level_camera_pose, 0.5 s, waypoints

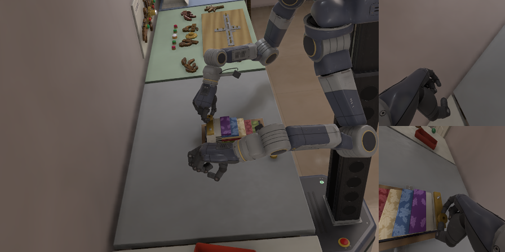R -41 884 1207, 0 100 0, -52 0 -85, 11, tips 15 29 107, 19 65 108, 7 45 63, -10 41 57, -22 42 51. L -72 752 774, -54 84 -9, 82 49 -29, 18, tips 17 -24 107, 17 -70 108, 6 -44 74, -10 -40 66, -21 -39 60. Base. Camera 944, -8 60 80, 99 14 0
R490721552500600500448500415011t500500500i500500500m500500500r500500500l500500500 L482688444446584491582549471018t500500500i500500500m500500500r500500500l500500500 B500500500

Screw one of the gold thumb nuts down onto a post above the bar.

R490721552500600500404500473000t505521489i502479487m500500499r499501499 L482688444446584491582549470018i500500499m500500499
